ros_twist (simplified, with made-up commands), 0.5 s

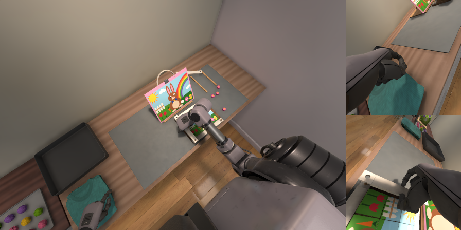R 318 -227 65, -1 -11 -99, 22 97 -11, 11, tips 15 27 109, 22 61 110, 5 45 63, -12 43 56, -28 40 51. L 260 329 94, -1 0 -100, -85 53 1, 0, tips 33 -78 94, 26 -110 122, 5 -40 64, -11 -37 58, -27 -36 54. Base. Head -39 69. Camera 203 -36 828, 28 -23 -93, -63 -77 0

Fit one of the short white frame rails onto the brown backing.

right_twist: {linear: {x: 0.000, y: -0.007, z: -0.038}, angular: {x: -0.01, y: -0.01, z: -0.02}}
right_gripper: {position: 0.000}
right_thumb: {thumb_x: 0.000, thumb_y: 0.000, thumb_z: 0.000}
right_index: {index_x: 0.000, index_y: 0.000, index_z: 0.000}
right_middle: {middle_x: 0.000, middle_y: 0.000, middle_z: 0.000}
right_ring: {ring_x: 0.000, ring_y: 0.000, ring_z: 0.000}
right_little: {little_x: 0.000, little_y: 0.000, little_z: 0.000}
left_twist: {linear: {x: 0.000, y: 0.000, z: 0.000}, angular: {x: 0.00, y: 0.00, z: 0.00}}
left_gripper: {position: 0.000}
left_thumb: {thumb_x: 0.000, thumb_y: 0.000, thumb_z: 0.000}
left_index: {index_x: 0.000, index_y: 0.000, index_z: 0.000}
left_middle: {middle_x: 0.000, middle_y: 0.000, middle_z: 0.000}
left_ring: {ring_x: 0.000, ring_y: 0.000, ring_z: 0.000}
left_little: {little_x: 0.000, little_y: 0.000, little_z: 0.000}
cmd_vel: {linear: {x: 0.000, y: 0.000}, angular: {z: 0.000}}
head: {pan: 0.00, tilt: 0.00}
